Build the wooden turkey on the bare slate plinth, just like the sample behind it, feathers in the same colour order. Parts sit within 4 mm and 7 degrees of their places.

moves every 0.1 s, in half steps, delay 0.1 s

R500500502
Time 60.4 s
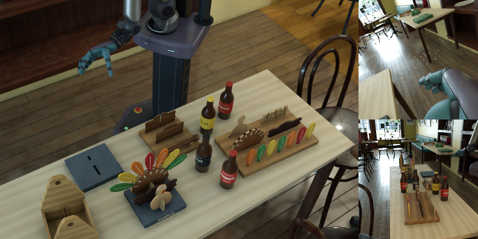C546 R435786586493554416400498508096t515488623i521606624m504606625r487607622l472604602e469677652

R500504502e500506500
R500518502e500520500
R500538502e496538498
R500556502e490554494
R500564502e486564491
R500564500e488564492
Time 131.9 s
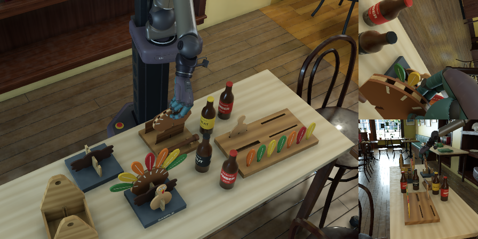C546 R503783531448585491547519414010t515535624i524560625m507560626r490542556l478542551e506693637

R356508457491494498500
R357512455487492500500
R358518456483492502500
R360522458480492502500
R361530456478492503500
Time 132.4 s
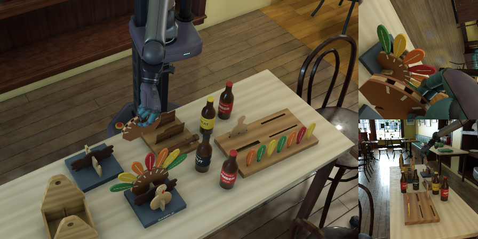C546 R476785522449584481551512415010t515535624i524560625m507560626r490542556l478542551e493695631

R364538456478492503500
R367546455479494504500
R373554458481496505500
R389560463485498503500
R410564469489498501500
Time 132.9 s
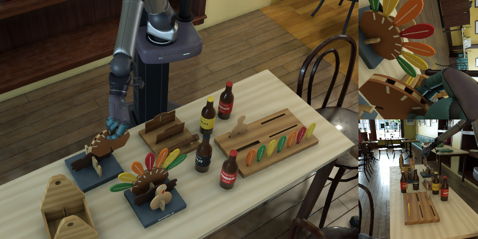C546 R451795512448580469554503416010t515535624i524560625m507560626r490542556l478542551e471703623

R438558479
R463548489
R485532496
R494516501499500502500
hold
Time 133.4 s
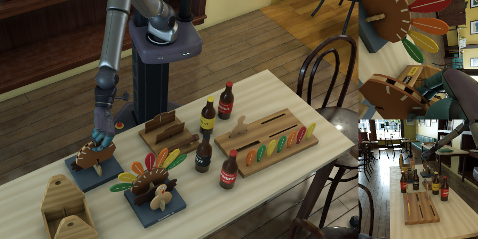C546 R442804509448579466555500416010t515535624i524560625m507560626r490542556l478542551e460710619

hold
hold
hold
Rt501515495m499490495r500501500l500500499
hold
R503498502
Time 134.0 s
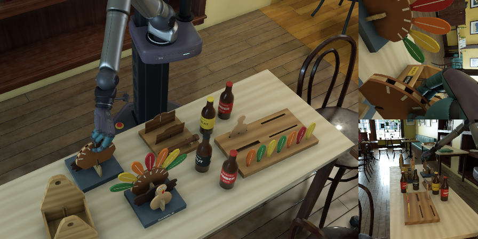C546 R442804509448578466555500416010t515535624i524560625m507559625r490543556l478542551e461710619

R505498504
hold
hold
hold
hold
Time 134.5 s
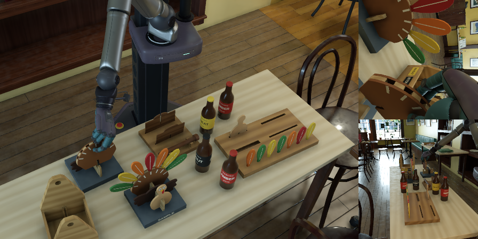C546 R443804509448578466555500416010t515535624i524560625m506559625r490543556l478542551e461710619

R502500501503500500500
R502504501507498501500
R502508501
R500514503
R500518503
R500524503
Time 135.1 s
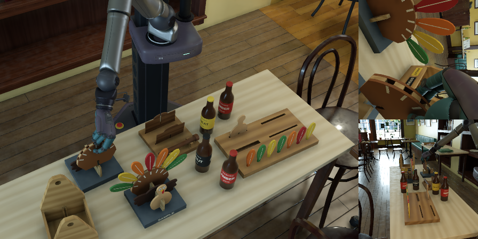C546 R443807509448579468555503417010t515535624i524560625m506559625r490543556l478542551e461711618

R502526501
R502524501
R502520501
R500514503
R500510503
